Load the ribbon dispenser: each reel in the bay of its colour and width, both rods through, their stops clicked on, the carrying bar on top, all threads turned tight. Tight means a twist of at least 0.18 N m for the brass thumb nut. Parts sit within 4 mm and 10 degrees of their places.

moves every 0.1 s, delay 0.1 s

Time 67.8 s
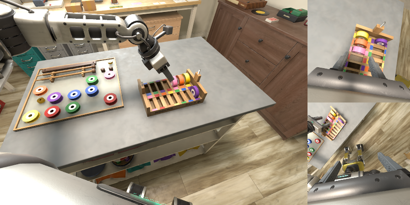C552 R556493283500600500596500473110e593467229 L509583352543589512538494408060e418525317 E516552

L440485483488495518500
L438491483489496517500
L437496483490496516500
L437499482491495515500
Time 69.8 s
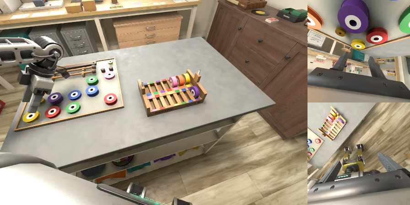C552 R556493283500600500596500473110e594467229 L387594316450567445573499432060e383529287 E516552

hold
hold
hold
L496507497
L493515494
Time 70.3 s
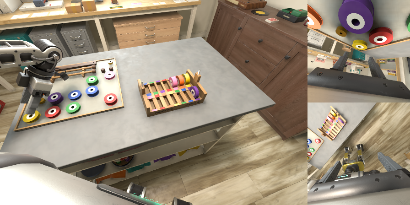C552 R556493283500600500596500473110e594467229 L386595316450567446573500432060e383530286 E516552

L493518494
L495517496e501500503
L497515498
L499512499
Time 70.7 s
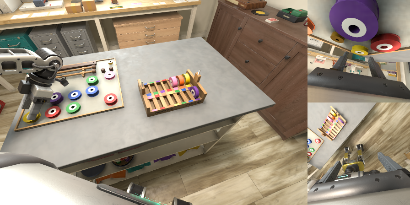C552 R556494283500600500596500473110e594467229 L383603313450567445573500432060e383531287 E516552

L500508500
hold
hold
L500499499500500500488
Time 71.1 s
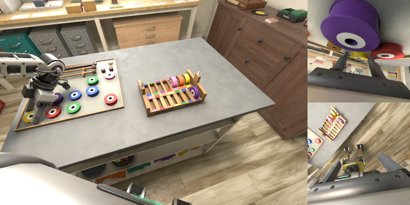C552 R556494283500600500596500473110e594467229 L383606313450567445573500432060e384531288 E516552

hold
L500500500
L500500501500500500495
hold
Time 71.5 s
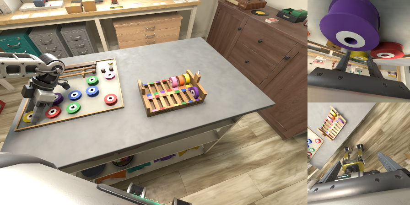C552 R556494283500600500596500473110e594467229 L383606313450567445573500432051e384531288 E516552

L500500500
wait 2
L504488500500500500504
L509475501
L516471502
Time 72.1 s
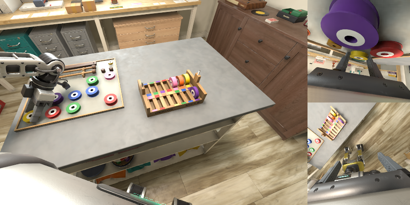C552 R556494283500600500596500473110e594467229 L384602313450567446573500432051e383530286 E516552

L522473502
Re500501500 L525474503e506484509
L534473505503501496500e508478510
L547472507507503489500e505482505
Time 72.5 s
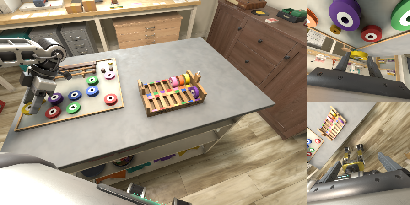C552 R556493283500600500596500473110e594467229 L394589315450568446573500432051e385524289 E516552

L556475507509504485500
L559478508510504483500
L561482509510505482500
L563485509510505483500
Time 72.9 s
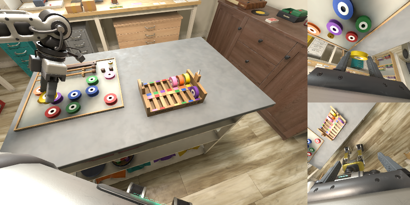C552 R556493283500600500596500473110e594467229 L419578318464584460567494426051e388519292 E516552

L565487509510504483500e517484516
L565489509510504483500
L566492510510505483500
L567494510510505483500
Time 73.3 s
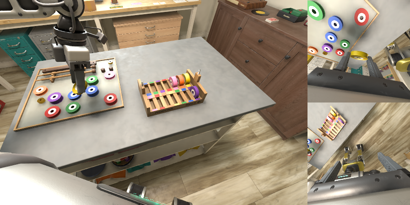C552 R556493283500600500596500473110e593467229 L447572322484596476560491420051e396512300 E516552

L567497510510505483500
L567499509510505483500e524495518
L568503509511505482500e524496517
L568506510511505480500e524501516
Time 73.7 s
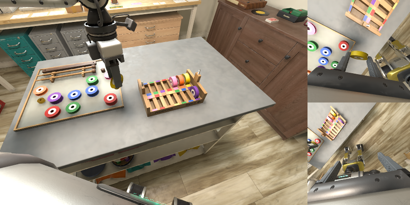C552 R556493283500600500596500473110e594467229 L476571326506599492551490414051e407510308 E516552

L567511511512506479500e523508516
L566516511513506478500e520513515
L561525510515507476500
L553535509516507475500
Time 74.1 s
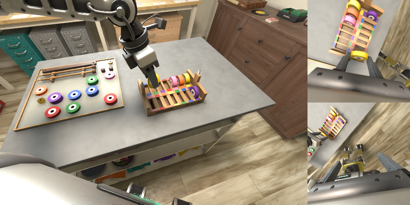C552 R556493283500600500596500473110e593467229 L505577331536593508540493409051e416515314 E516552

L537536505514507477500
L520531502510506482500
L508520501506503489500
L503509500503501495500
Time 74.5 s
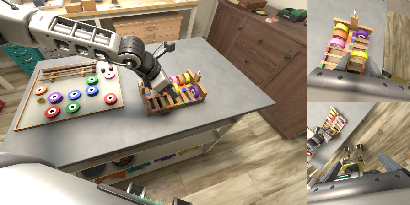C552 R556493283500600500596500473110e594467229 L519591332562576519530499405051e416528316 E516552

L501502500
hold
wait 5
L500501500
L501503500
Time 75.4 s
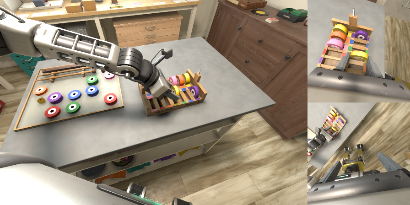C552 R556493283500600500596500473110e594467229 L519592333564574520530500405051e416529316 E516552

L501508500
L500512500
L500514500
L500513500e503505501
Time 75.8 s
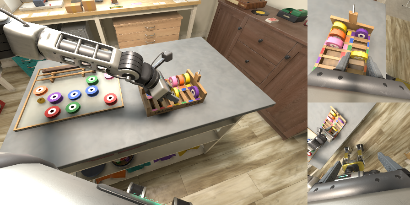C552 R556493283500600500596500473110e594467229 L519596333564574520530500405051e416532316 E516552

L500508500
L500503500500500500510
L500500500500500500509
hold
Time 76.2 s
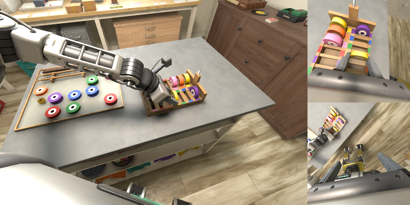C552 R556493283500600500596500473110e594467229 L519599333564574520530500405059e417533316 E516552

hold
hold
hold
L497489500497499506500
L492477501494498512500
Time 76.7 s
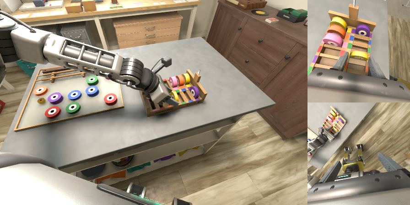C552 R556493283500600500596500473110e594467229 L519599333563575520530500405060e418530317 E516552

L481466502491496520500e508463501
L468460502487495527500e510463499
L455463502485495530500e509466497
L444471503484495531500e507472496
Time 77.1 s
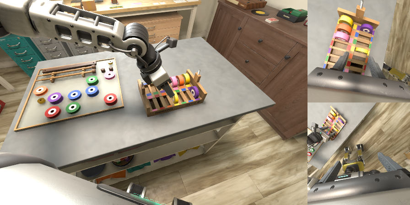C552 R556493283500600500596500473110e594467229 L508583334534594509537496407060e420514316 E516552

L437482505484495532500
L434492506484495532500
L434505506484494532500
L437515505484494533500
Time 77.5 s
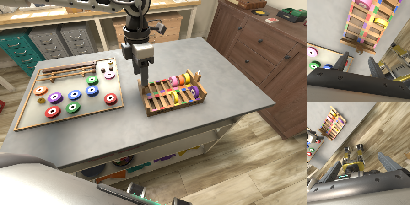C552 R556493283500600500596500473110e594467229 L484577335493599489545493411060e422509315 E516552

L446526504484495534500
L457534502485495532500
L473533501488496526500
L486526500492497518500
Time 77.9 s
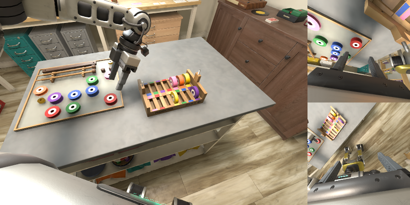C552 R556493283500600500596500473110e594467229 L459589336448576461556497417060e435519321 E516552

L494515500497499510500
L498505500
L500501500500500500500
hold
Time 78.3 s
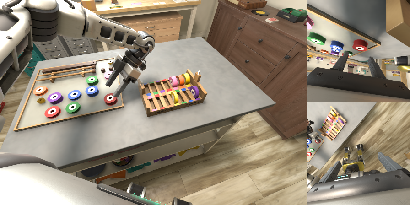C552 R556493283500600500596500473110e594467229 L457594336439567457558500418060e440523322 E516552

hold
hold
L496507497
L493515495e497504500
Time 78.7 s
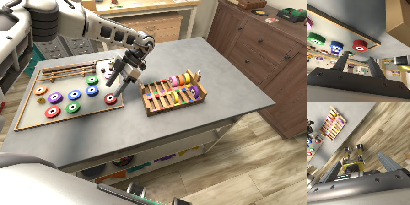C552 R556493283500600500596500473110e594467229 L457594336440567457558500419060e440523322 E516552

L493518495e499504500
L496516497e500505500
L498514498e501509501
L499512499
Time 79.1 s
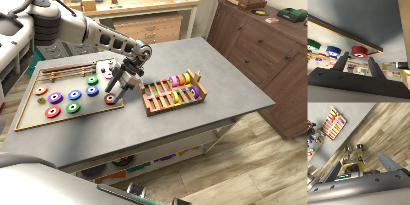C552 R556493283500600500596500473110e594467229 L454603334439567457558500419060e439527322 E516552

L500507500
hold
hold
L500500500500500500488
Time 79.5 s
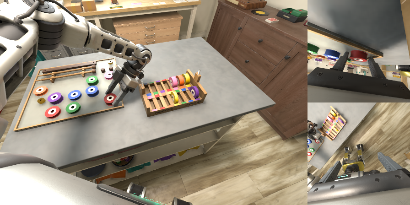C552 R556493283500600500596500473110e594467229 L454604334440567457558500419060e439528322 E516552

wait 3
L500500500500500500495
hold
hold
L501490501502501497504
L503478502504501492500
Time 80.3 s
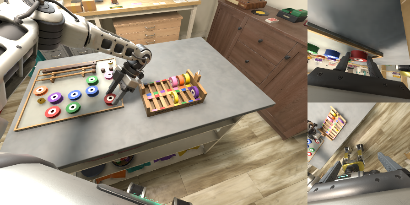C552 R556493283500600500596500473110e594467229 L454604334439567457558500419051e439528322 E516552

L508464503507502487500
L514455505508503483500
L524454508510504479500
L533457510511504476500
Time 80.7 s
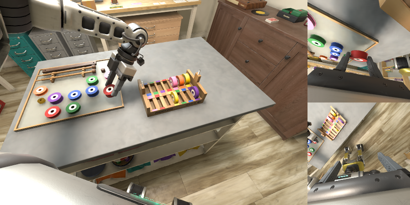C552 R556493283500600500596500473110e594467229 L460587336455584468554497416051e426513318 E516552

L543465513512504474500
L551474516513505472500e492489494
L557486518514505471500e495497497
L560498518515505470500e497507501
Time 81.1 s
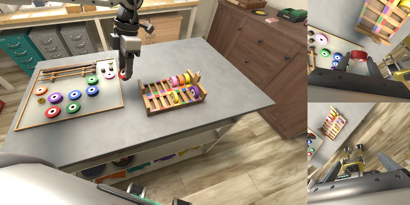C552 R556493283500600500596500473110e594467229 L480573343492599489546494411051e421509315 E516552

L559512518515505470500
L555522517515505469500
L546532514515505469500
L535537511514505471500
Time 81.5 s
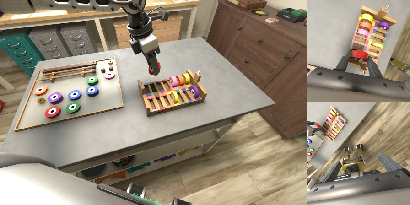C552 R556493283500600500596500473110e594467229 L502577350531595508537495407051e420515316 E516552

L522533506511504477500
L510526502507503484500
L503515500504501492500
L500506500
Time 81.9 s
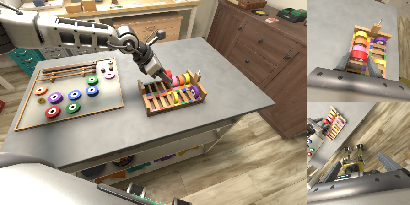C552 R556493283500600500596500473110e594467229 L513592353563575520530500405051e414530315 E516552

L500502500500500500500
hold
hold
hold
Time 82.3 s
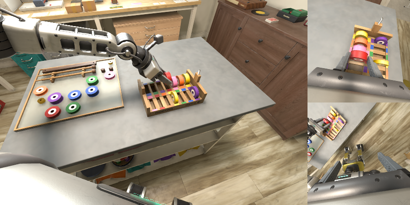C552 R556493283500600500596500473110e594467229 L513592353564574520530500405051e414530315 E516552

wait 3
L500501500
L500503500
L500508500
L500513500
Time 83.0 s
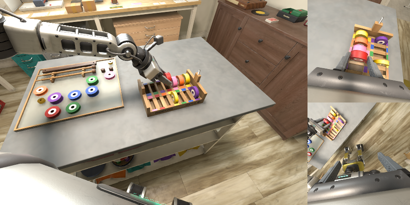C552 R556493283500600500596500473110e594467229 L513593353564574520530500405051e414531315 E516552

L499515500
L499513500e502502501
L500508500
L500502500500500500510
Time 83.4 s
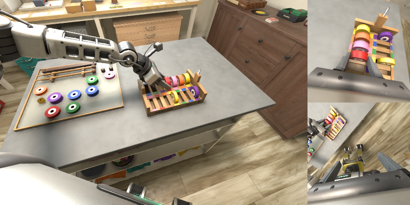C552 R556493283500600500596500473110e593467229 L513599353564574520530500405051e416532316 E516552

L500500500500501500509
hold
L500500500
hold
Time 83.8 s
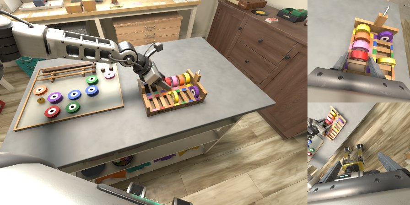C552 R556493283500600500596500473110e593467229 L513599353564574520529500404060e416532316 E516552

hold
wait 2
L496490500497498506500
L490479499494497513500
L477470497490497520500
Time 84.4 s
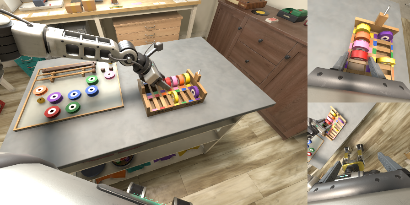C552 R556493283500600500596500473110e594467229 L512596353559579518531499405060e417528316 E516552

L461468495487496526500
L448472494487495527500
L441481494488496526500
L437489494488496524500e492483493
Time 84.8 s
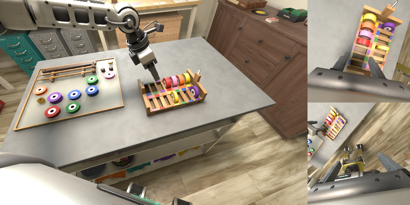C552 R556493283500600500596500473110e593467229 L493583351525597505538495408060e416516315 E516552

L436494494488496523500e493487494
L435498494489496522500e490492493
L435501494490496521500e490497494
L436504494490497521500e493499496
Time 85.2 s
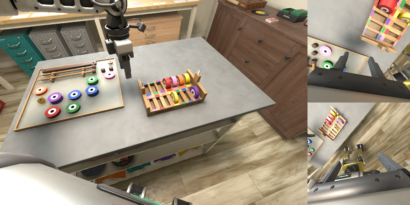C552 R556493283500600500596500473110e594467229 L465581348492599489546494411060e412513312 E516552

L436507494489496522500
L437509494489496523500
L437512494489496524500
L440517494487496526500
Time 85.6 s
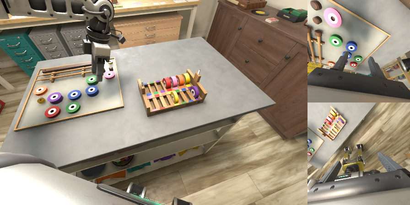C552 R556493283500600500596500473110e594467229 L438584345462588472553496415060e410515311 E516552

L447520494487496527500
L463521496492497518500
L479519498497499507500
L491512499499500502500
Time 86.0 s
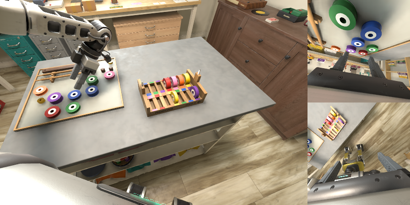C552 R556493283500600500596500473110e593467229 L419591342441568457558499419060e414520314 E516552

hold
hold
hold
hold
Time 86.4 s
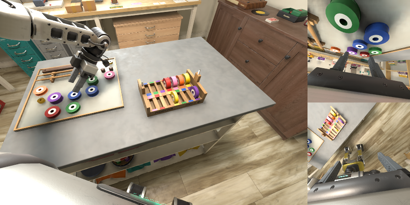C552 R556493283500600500596500473110e594467229 L417594342440567457558500419060e414522315 E516552

L496508498
L492516496
L492519496
L495517498
